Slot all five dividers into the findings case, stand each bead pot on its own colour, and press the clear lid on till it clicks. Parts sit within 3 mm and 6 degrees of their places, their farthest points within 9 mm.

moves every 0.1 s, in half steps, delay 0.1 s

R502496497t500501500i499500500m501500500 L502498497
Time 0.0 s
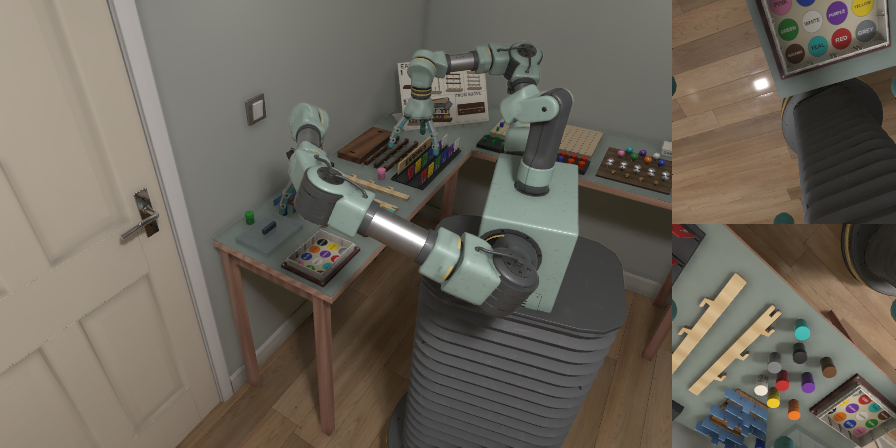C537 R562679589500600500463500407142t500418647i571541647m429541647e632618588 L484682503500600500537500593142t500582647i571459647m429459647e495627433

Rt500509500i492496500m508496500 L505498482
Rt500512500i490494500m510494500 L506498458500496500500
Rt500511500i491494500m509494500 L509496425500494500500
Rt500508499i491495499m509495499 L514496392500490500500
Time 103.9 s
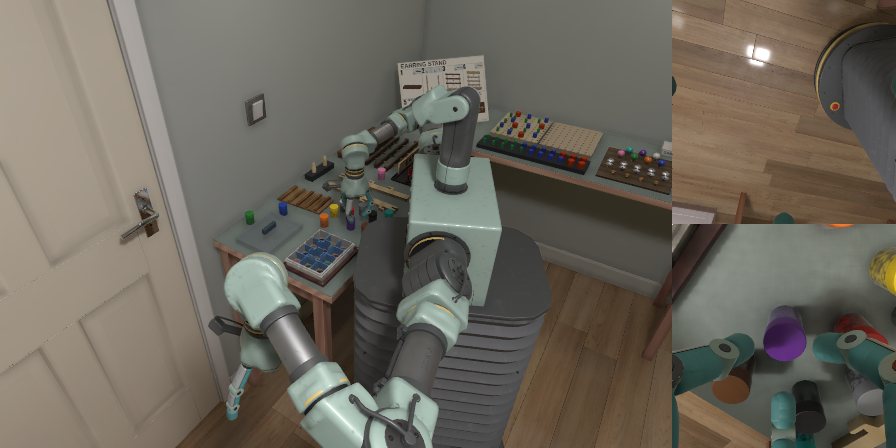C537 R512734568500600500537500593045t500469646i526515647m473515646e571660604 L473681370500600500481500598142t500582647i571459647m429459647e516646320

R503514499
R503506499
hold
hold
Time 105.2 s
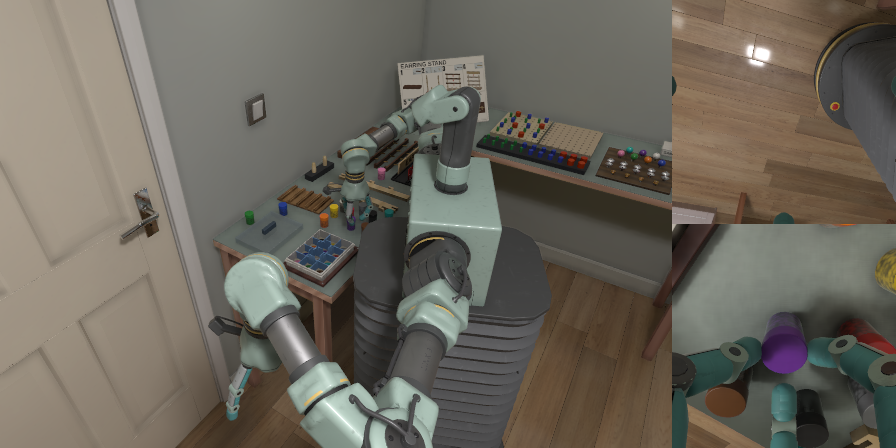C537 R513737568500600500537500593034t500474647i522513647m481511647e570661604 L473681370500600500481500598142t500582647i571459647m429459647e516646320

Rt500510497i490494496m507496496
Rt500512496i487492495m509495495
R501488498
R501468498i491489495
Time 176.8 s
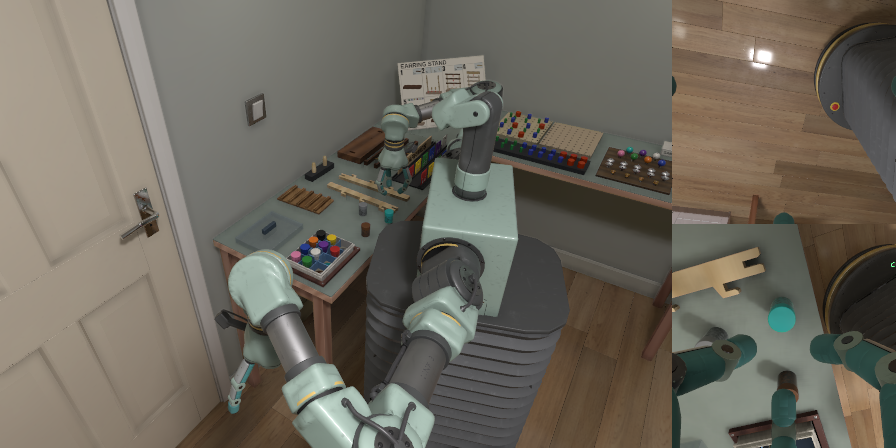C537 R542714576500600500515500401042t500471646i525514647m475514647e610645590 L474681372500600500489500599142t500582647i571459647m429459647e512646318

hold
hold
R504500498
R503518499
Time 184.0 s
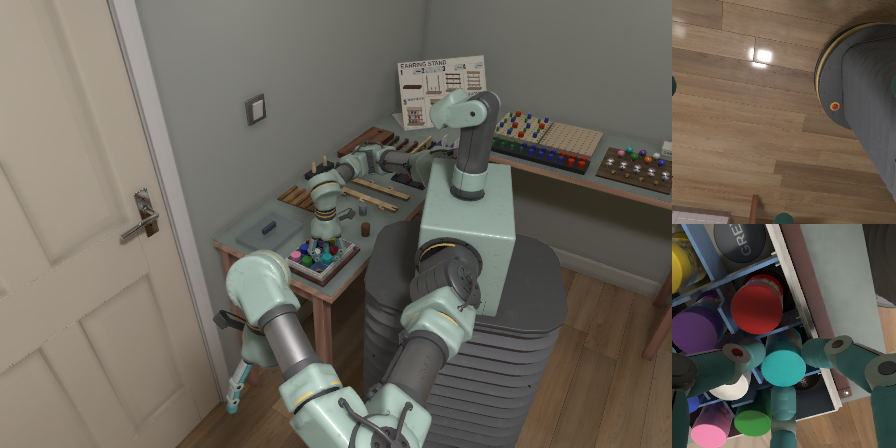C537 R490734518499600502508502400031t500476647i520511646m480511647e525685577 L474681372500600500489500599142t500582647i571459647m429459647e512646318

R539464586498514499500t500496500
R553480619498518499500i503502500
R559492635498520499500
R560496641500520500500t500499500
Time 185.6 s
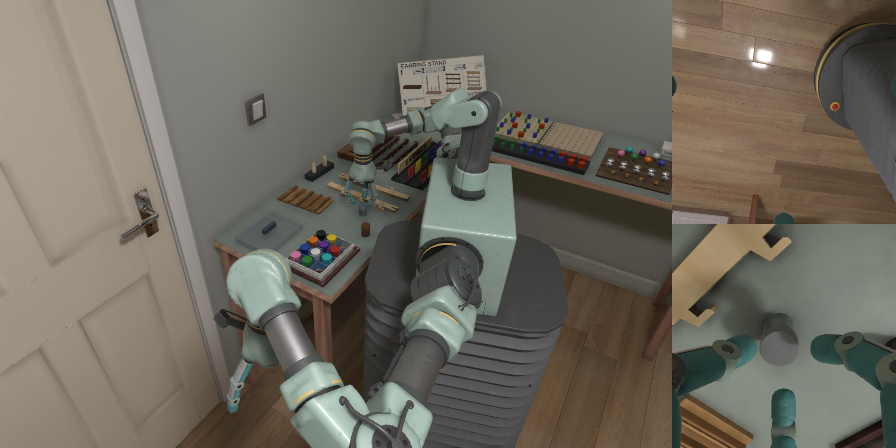C537 R520732587500600499472500404042t500471647i525514647m475514647e589661597 L474681372500600500489500599142t500582647i571459647m429459647e512646318

hold
hold
hold
R501514498
R502528497502502501500
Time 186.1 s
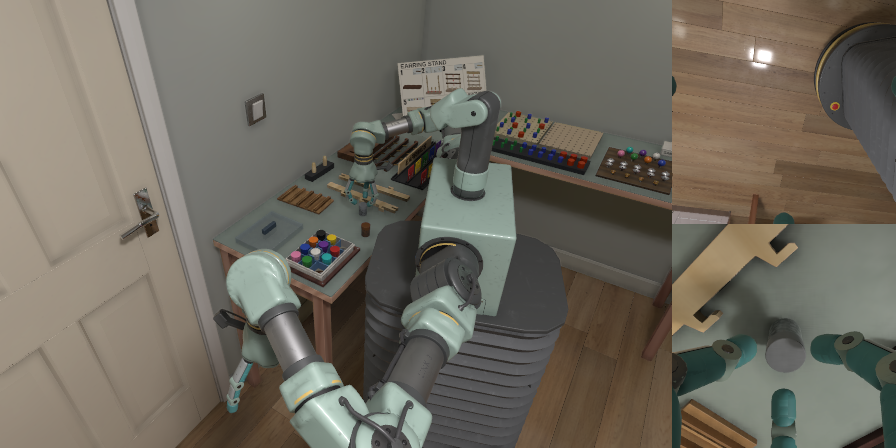C537 R520733588500600500472500404042t500471647i525514647m475514647e589661597 L474681372500600500489500599142t500582647i571459647m429459647e512646318

R502528497
hold
hold
hold
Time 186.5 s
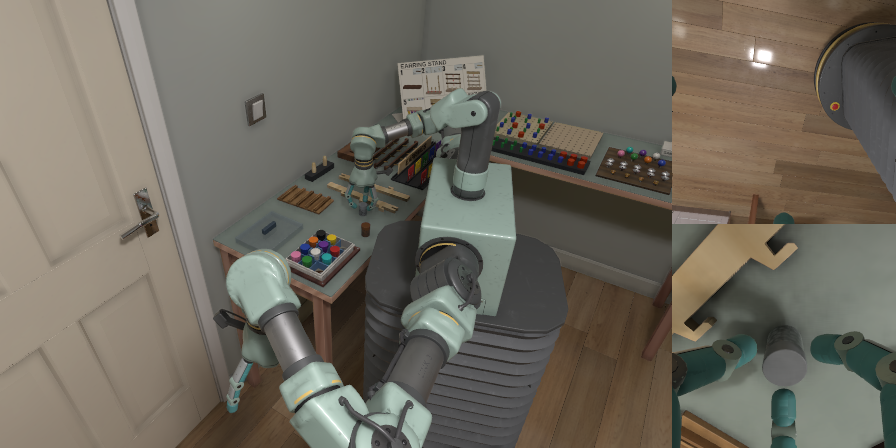C537 R520737588500600500471500404042t500471647i525514647m475514647e588662597 L474681372500600500489500599142t500582647i571459647m429459647e512646318

hold
Rt500508500i493496500m508496500
Rt500502499i498499499m503499499
Rt500505498i493496497m507496497
Rt500505500i496498500m505497500
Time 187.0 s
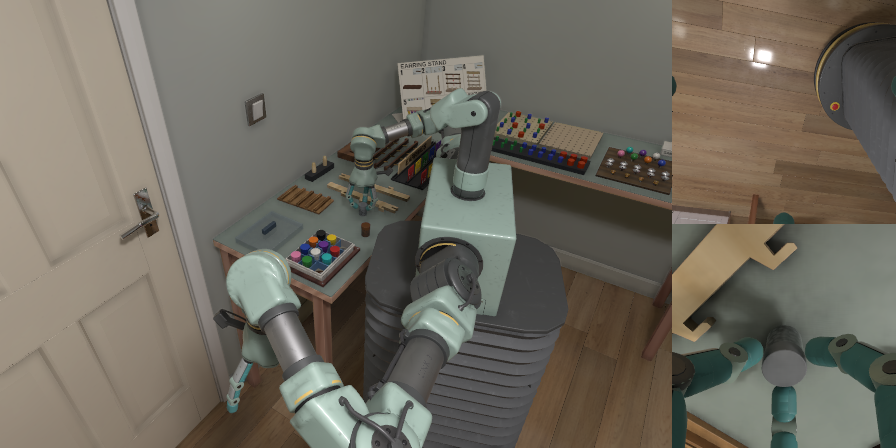C537 R520737588500600500471500404033t500475646i521512646m480512646e588662597 L474681372500600500489500599142t500582647i571459647m429459647e512646318

Rt500503501i498499501m503498501
Rt500502501i501501501m498501501
Rt500500499i498499499m502499498
R503500499t500504498i494496497m507496497
Rt500507496i490494495m511494495
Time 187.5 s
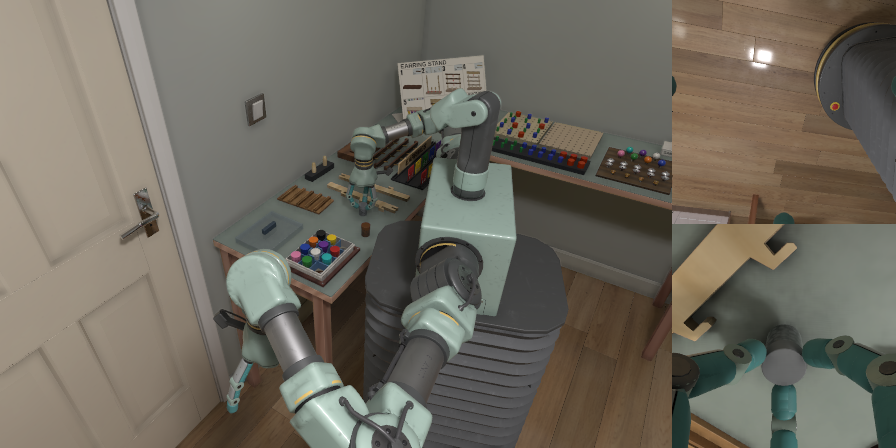C537 R520736588500600500471500404028t500478646i519511646m482510646e588662597 L474681372500600500489500599142t500582647i571459647m429459647e512646318

Rt500507497i491495496m509495496
R503486499
R501466498
R498438492
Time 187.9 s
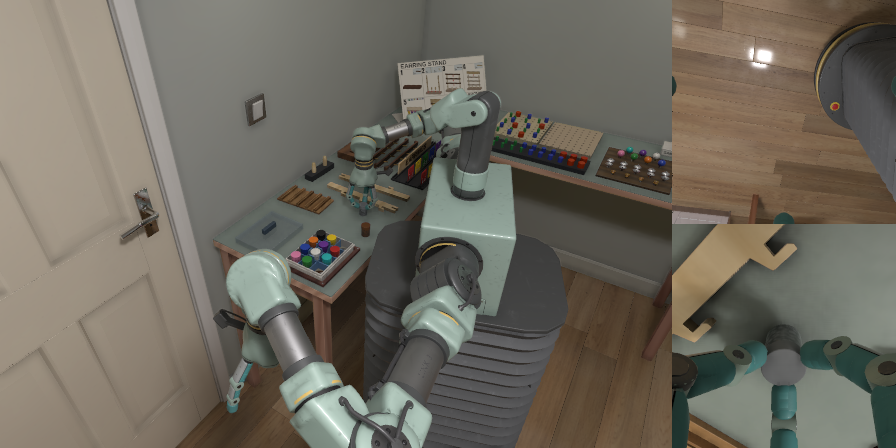C537 R520736588500600500471500404025t500479645i518510645m483510646e589662597 L474681372500600500489500599142t500582647i571459647m429459647e512646318

R493412478
R485412450500502500500
R472438412
R463468382498504499500
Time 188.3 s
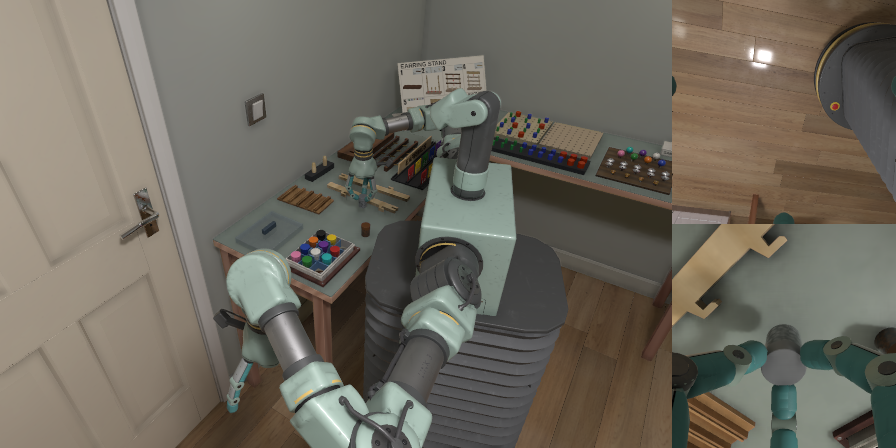C537 R519725585500600501471500404025t500479645i518510645m483510646e588661597 L474681372500600500489500599142t500582647i571459647m429459647e512646318

R458488364
R454494359500504500500e383556495
R454496356e367552486
R455498358499504502500
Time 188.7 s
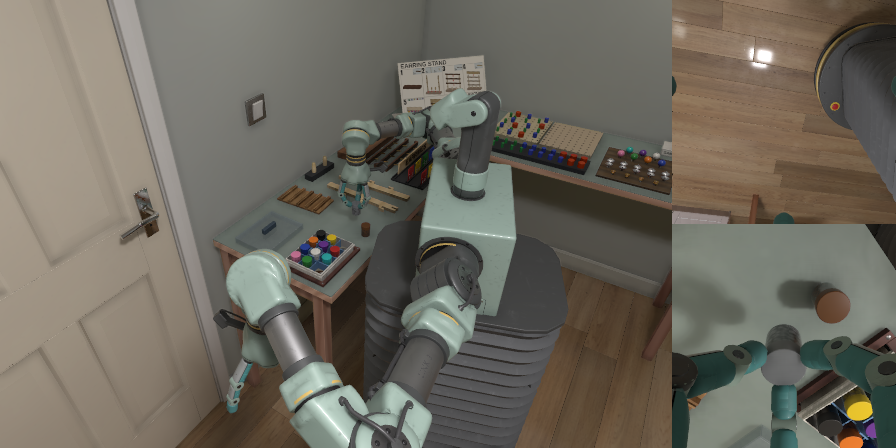C537 R512722565500600500469500405025t500479645i518510645m483510646e574669597 L474681372500600500489500599142t500582647i571459647m429459647e512646318

R457498361
R464502380
R474508409500502500500
R485512442
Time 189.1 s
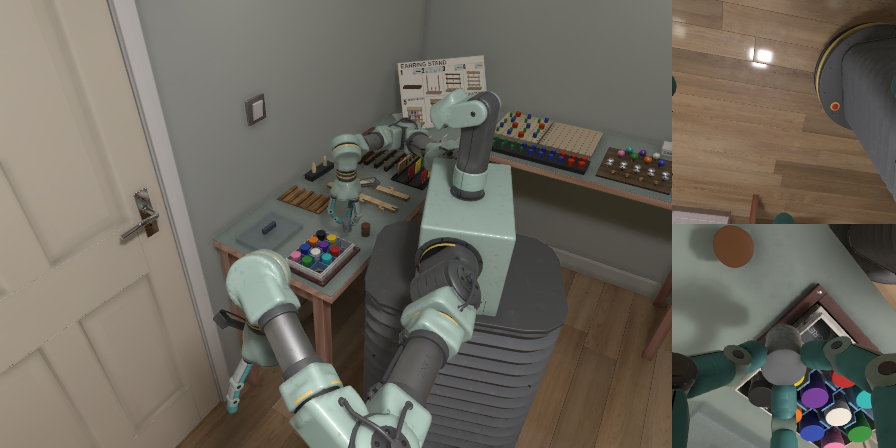C537 R505722543500600500467500405025t500479645i518510645m483510646e552676593 L474681372500600500489500599142t500582647i571459647m429459647e512646318

R493508471
Rm507495497
hold
hold
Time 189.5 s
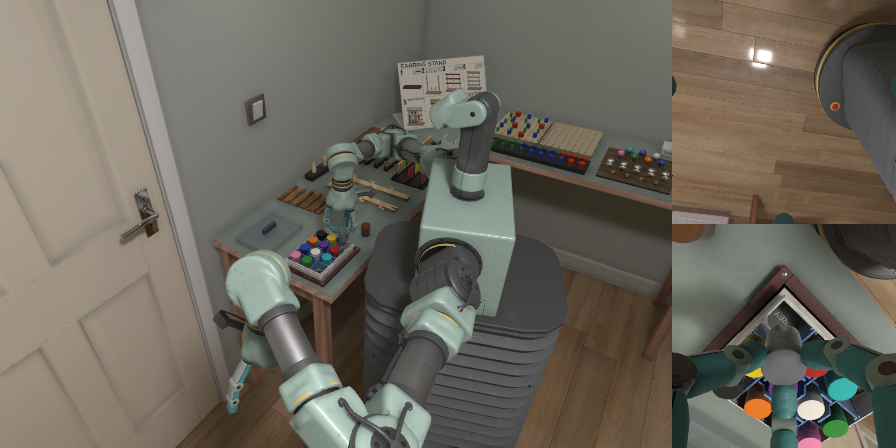C537 R503723535500600500467500406025t500479645i518510645m483510646e544679590 L474681372500600500489500599142t500582647i571459647m429459647e512646318

hold
R501518498499500502500
R501538498498500503500
R503556499
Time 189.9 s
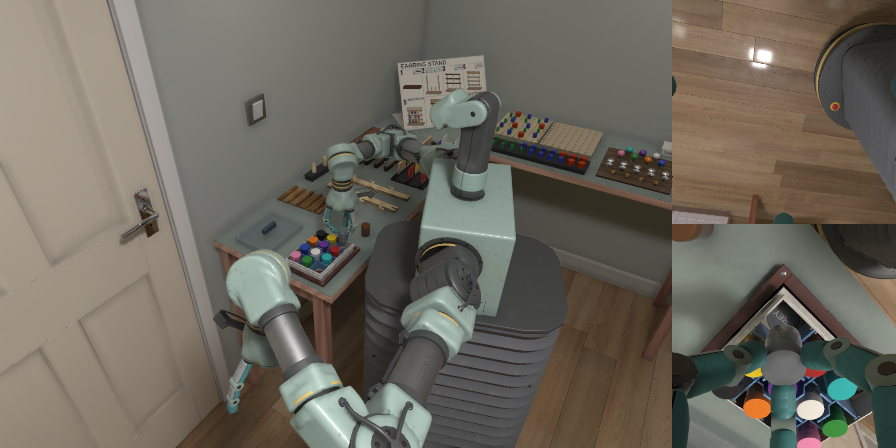C537 R502724535500600500467500406025t500479645i518510645m483509646e544680589 L474681372500600500489500599142t500582647i571459647m429459647e512646318

R502560501
R502550501t500507497i493495497m508495496
R502534501
R503518499
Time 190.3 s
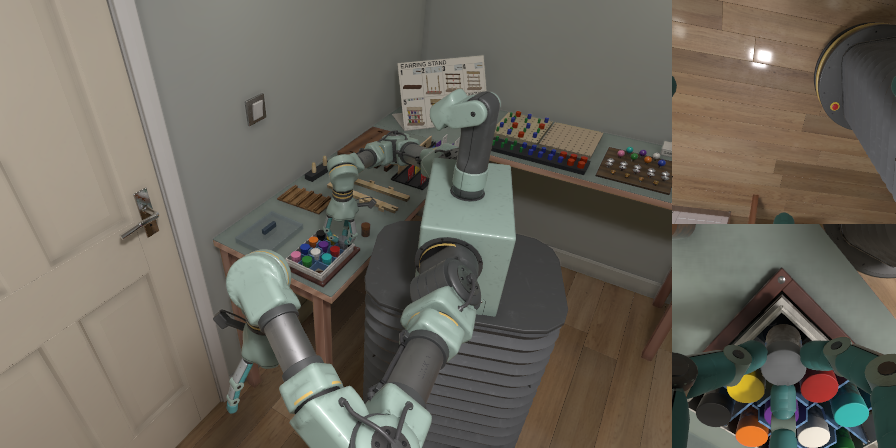C537 R502733535499600499467499406025t500479645i518510645m483509646e547685589 L474681372500600500489500599142t500582647i571459647m429459647e512646318

hold
hold
hold
Rt500505498i494496498m506496498
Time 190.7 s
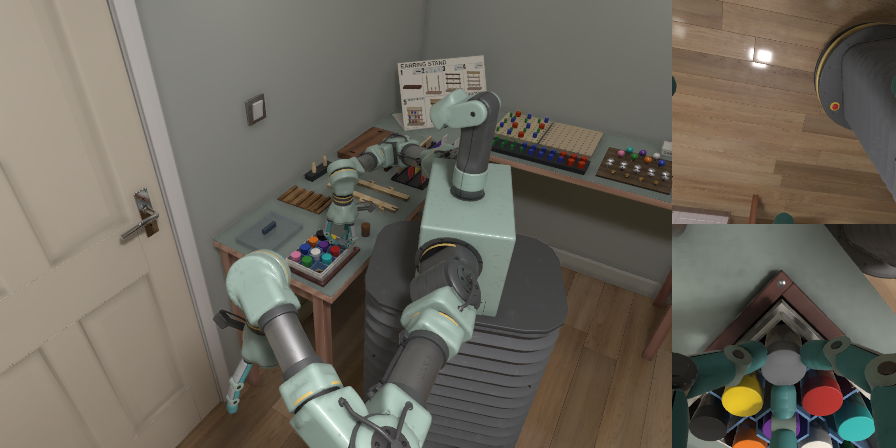C537 R502736535499600499467499406025t500479645i518510645m483509646e548686589 L474681372500600500489500599142t500582647i571459647m429459647e512646318

R502496501t500502499i498499499m502499499
Rt500499500i501500500m499500500
R502492501t500498500i502501500m498501500
R505474503t500497500i503502500m497502500
R513454513500498500500t500496500i503502500m497502500
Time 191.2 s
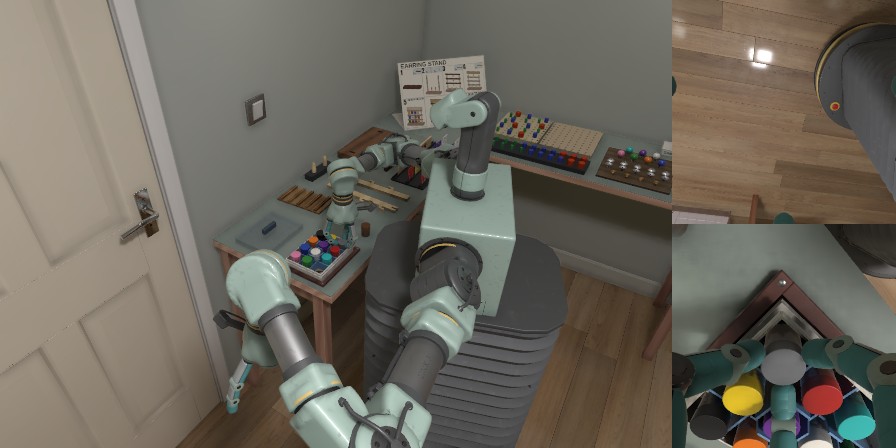C537 R502735535499600499467499406029t500477646i520511646m481510646e548686589 L474681372500600500489500599142t500582647i571459647m429459647e512646318

R540454545500496500500i503502500m495503500
R567468580501494498500t500497500i503502500
R590486607501494498500t500498501i503502501
R595498613501494498500t500498501m498501501
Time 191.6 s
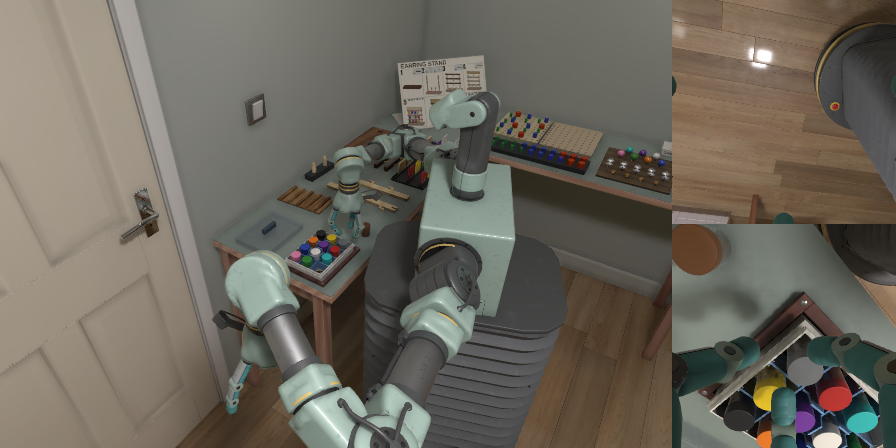C537 R509729543499600500469499405038t500473646i523513646m477513646e555681592 L473681372500600501489500599142t500582647i571459647m429459647e512646318

R578512592
R555522563500496500500
R528520533m500501500
hold
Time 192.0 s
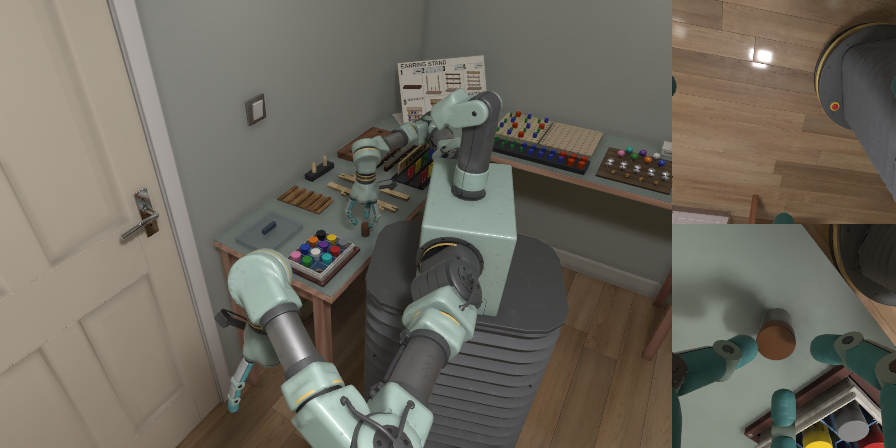C537 R521732558499600499471499404041t500472646i525514647m475514647e579670597 L474681372500600500489500599142t500582647i571459647m429459647e512646318

hold
hold
hold
R503514499501500498500
R503528499
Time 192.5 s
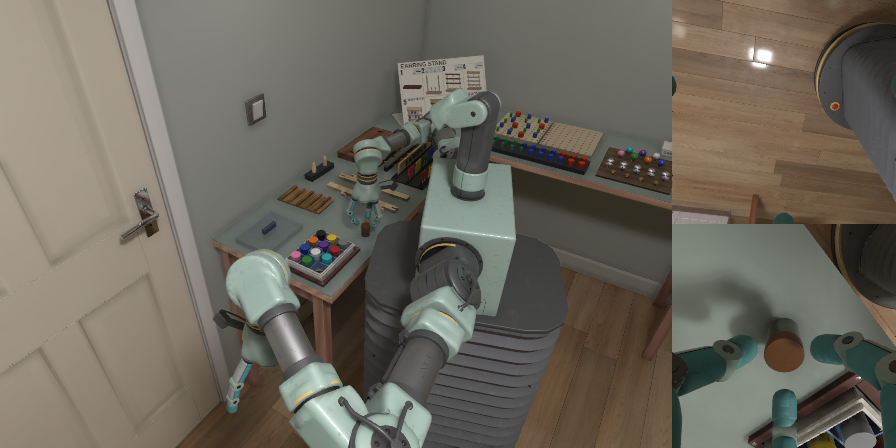C537 R521732558499600500472499404041t500471646i525514647m475515647e580669597 L474681372500600500489500599142t500582647i571459647m429459647e512646318

R501528498
hold
hold
hold
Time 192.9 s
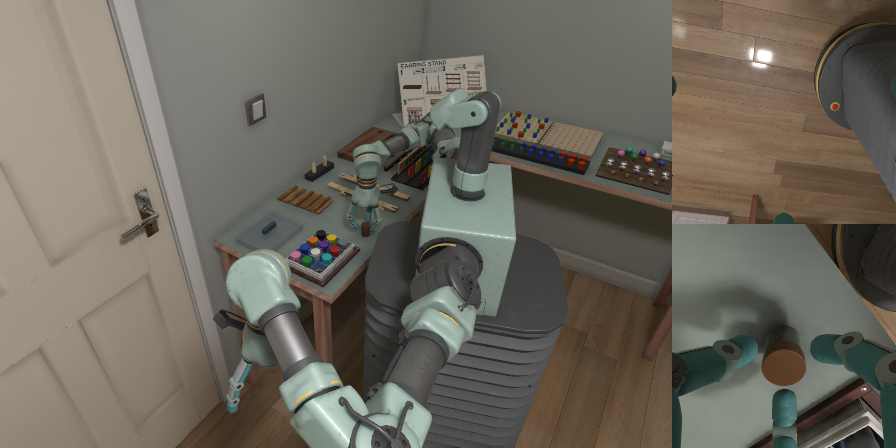C537 R521736558500600500472500404041t500471646i525514647m475515647e580671597 L474681372500600500489500599142t500582647i571459647m429459647e512646318

hold
Rt500504500i496498500m504497500
Rt500509500i493496500m507495500
Rt500504499i495497498m505497498
Rt500502500i497498500m503499500
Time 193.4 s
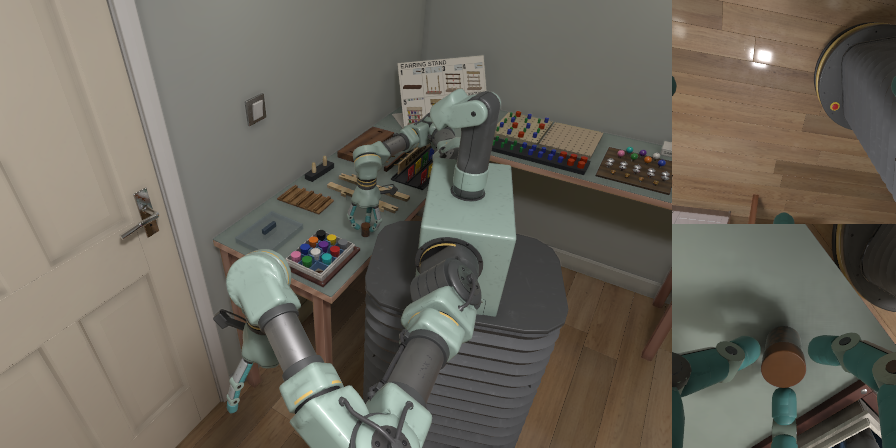C537 R521737558500600500472500404035t500475647i522513647m478513647e580671597 L474681372500600500489500599142t500582647i571459647m429459647e512646318

Rt500504500i496498500m504498500
Rt500504501i497498501m503498501
Rt500504500i499499500m501499500
Rt500502499i496498498m504498498
